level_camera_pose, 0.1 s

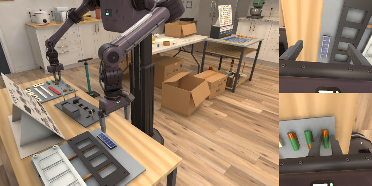R -671 593 1425, 0 100 0, 71 0 71, 23. L -103 462 637, 0 100 0, -71 0 -71, 110. Base. Camera 618, -1 46 89, 100 1 0
R332648606500600500571500571023 L474615409500600500429500429110 B500500500

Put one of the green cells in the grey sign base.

R332648606500600500571500571000
